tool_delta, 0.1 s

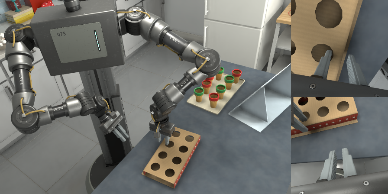R -201 932 851, 53 79 -31, -51 0 -86, 13. L -22 999 872, -1 100 0, -86 -1 50, 33. Base. Camera 1905, -7 63 77, 99 11 0

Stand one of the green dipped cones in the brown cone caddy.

R499500499 L500501463500500500500 B500500500
